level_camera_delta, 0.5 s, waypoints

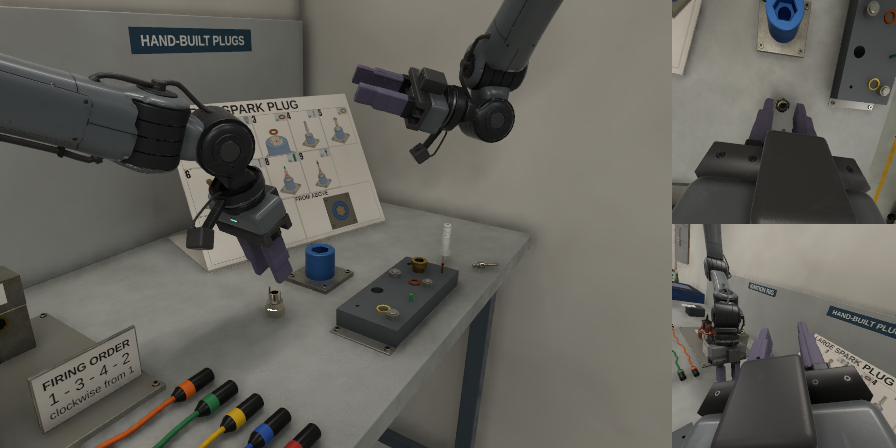R 41 66 750, -95 -25 -18, -5 -46 89, 39. L -88 309 633, 23 93 30, 79 0 -61, 30. Base. Camera 387, 0 36 93, 100 -1 0

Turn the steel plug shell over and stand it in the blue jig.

R512487518498498500500 L507505504499523500500 B500500500
